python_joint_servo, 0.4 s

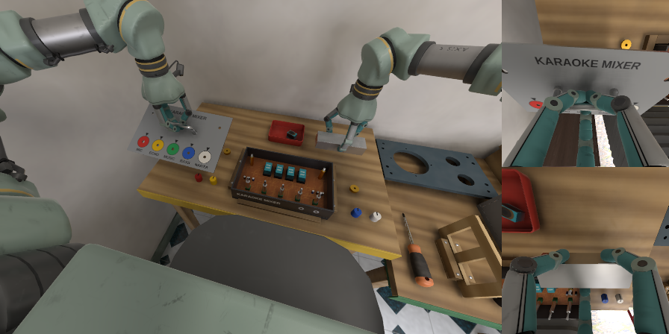R joints 108 23 -114 79 -98 93 -39, 577 -144 100, 0 0 -100, -49 -87 0, 57, tips 0 -35 146, 30 17 146, -36 20 146. L joints 116 59 -104 110 -113 114 -48, 441 325 161, 0 0 -100, 50 -87 0, 0, tips 0 7 146, 5 -2 146, -6 -3 145. Torso joints 266. Base. Camera 99 20 494, 59 16 -79, 25 -97 0
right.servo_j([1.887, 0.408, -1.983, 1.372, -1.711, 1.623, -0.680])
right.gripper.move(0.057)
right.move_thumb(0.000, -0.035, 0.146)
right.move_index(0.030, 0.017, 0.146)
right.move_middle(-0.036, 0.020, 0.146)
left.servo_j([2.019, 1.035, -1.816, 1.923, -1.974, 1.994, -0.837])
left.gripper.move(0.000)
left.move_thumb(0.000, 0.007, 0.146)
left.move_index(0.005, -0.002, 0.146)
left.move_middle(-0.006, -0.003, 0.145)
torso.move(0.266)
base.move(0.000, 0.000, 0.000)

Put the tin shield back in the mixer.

right.servo_j([1.914, 0.323, -1.915, 1.561, -1.720, 1.616, -0.400])
right.gripper.move(0.042)
right.move_thumb(0.000, -0.031, 0.145)
right.move_index(0.023, 0.017, 0.144)
right.move_middle(-0.023, 0.013, 0.143)
left.servo_j([2.022, 1.033, -1.815, 1.921, -1.973, 1.997, -0.839])
left.gripper.move(0.010)
left.move_thumb(0.000, -0.009, 0.136)
left.move_index(-0.015, 0.008, 0.131)
left.move_middle(0.013, 0.007, 0.131)
